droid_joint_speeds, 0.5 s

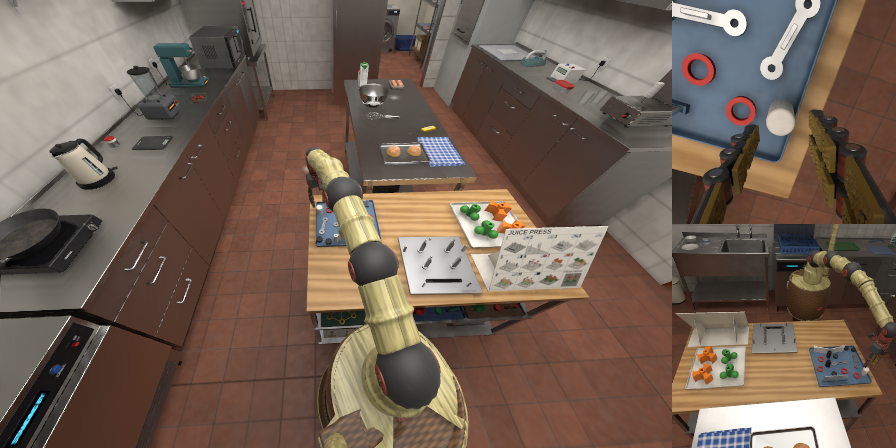R joints 8 69 6 39 0 66 -6, 863 -110 928, 0 0 -100, 3 100 0, 50. Torso joints 306. Base. Camera 52 158 1792, 57 -26 -78, -42 -91 0

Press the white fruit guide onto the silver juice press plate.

[0.01, 0.13, -0.01, -0.09, 0.00, -0.03, -0.01, 0.62, 0.000, 0.000, 0.000, 0.000]
